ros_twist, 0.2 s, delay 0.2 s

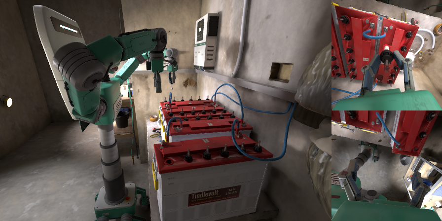R 357 -328 620, 0 0 -100, 0 -100 0, 116. L 513 195 571, 0 0 -100, -41 91 0, 33. Base. Camera 308 -1018 765, 12 93 -34, 99 -13 -1

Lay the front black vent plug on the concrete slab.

right_twist: {linear: {x: 0.000, y: 0.000, z: 0.000}, angular: {x: 0.00, y: 0.00, z: 0.00}}
right_gripper: {position: 0.116}
left_twist: {linear: {x: 0.038, y: 0.217, z: -0.065}, angular: {x: -0.03, y: 0.01, z: -0.72}}
left_gripper: {position: 0.000}
cmd_vel: {linear: {x: 0.000, y: 0.000}, angular: {z: 0.00}}
